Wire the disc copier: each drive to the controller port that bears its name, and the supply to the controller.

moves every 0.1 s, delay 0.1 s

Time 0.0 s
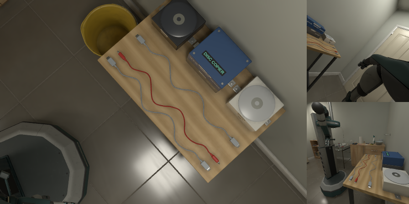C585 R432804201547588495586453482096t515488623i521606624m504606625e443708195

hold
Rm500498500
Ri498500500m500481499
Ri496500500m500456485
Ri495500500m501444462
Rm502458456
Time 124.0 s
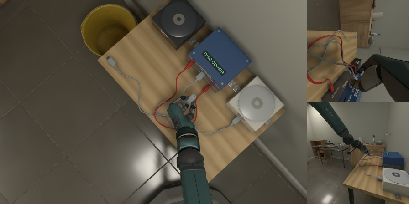C585 R533814280551564557425500567004t516533624i516560625m506545563e532711174

R520503505498505502500
R524512509498506502500
R522519512499505502500
R518517513500504501500
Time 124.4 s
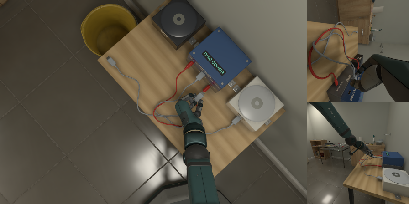C585 R540817283553567552430500571004t516533624i516560625m506545563e534713176

R514508512
R511502509500502500500
R509500507
hold
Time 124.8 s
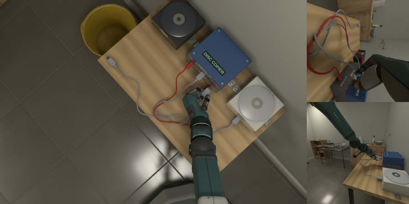C585 R546821287554567550433499574004t516533624i516560625m506545563e537718181

R501500501
hold
hold
R501500501501499499500
R502500502502499498500
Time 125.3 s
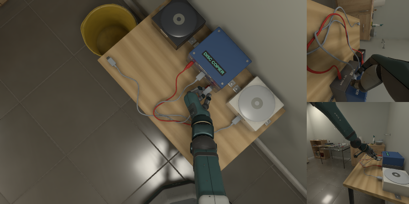C585 R547821288555567550433499574004t516533624i516560625m506545563e537718182

R503501502
R503500502501500499500
R502499502
R502499502
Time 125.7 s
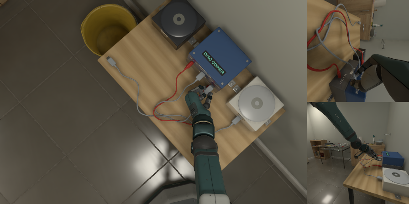C585 R548821289556565552432499574004t516533624i516560625m506545563e537719183

R503500502
R503500503
R502500502500500499500
R503500502500499498500
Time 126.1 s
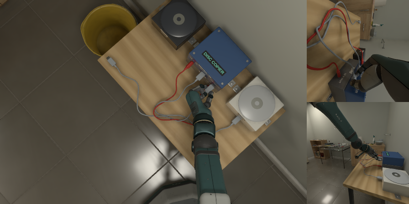C585 R549821290556564552432499574004t517533624i516560625m506545563e538720183

R503501503500499498500t501522491
R503501503500499498500
hold
R504501502500500499500
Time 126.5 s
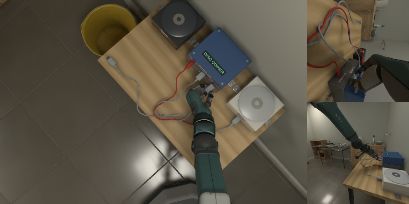C585 R549821290557563553431502573004t517533624i516560625m506545563e538720183

hold
hold
R504500502500500499500t500525490i505474488
R505501503500499497500t500528488i505471486
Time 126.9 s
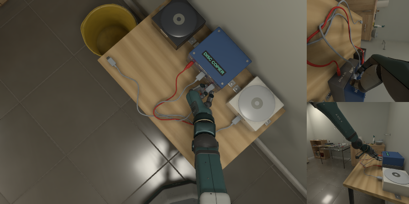C585 R549821290558562553431502572004t517533624i516560625m506545563e538720183

R505501504500499497500
R506501504500499497500i506471486
R505501504500499498500
hold
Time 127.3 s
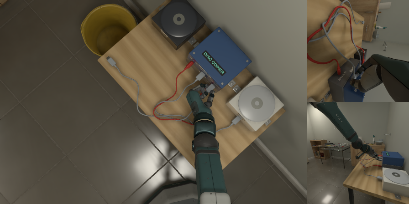C585 R550821290559560554430505571004t517533624i516560625m506545563e538720183

hold
hold
R504501503500499498500
R505501504500498496500
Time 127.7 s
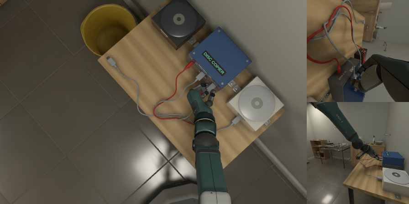C585 R550821291559560554430506571004t517533624i516559625m506545563e538720184

hold
R504501503
R502500502500502503500
R500500500500504506500
